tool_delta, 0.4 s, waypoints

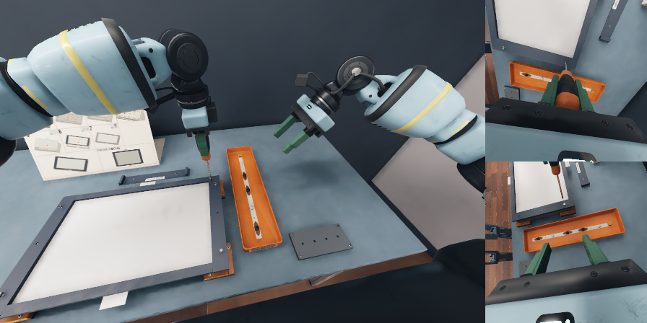R 112 279 366, -64 76 -11, -18 -1 98, 62. L -103 274 334, 1 100 0, -21 0 98, 29. Base. Head -10 45. Camera 493, 0 70 71, 100 0 0

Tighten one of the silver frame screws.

R500500500500500500500 L487501509500500500471 B500500500
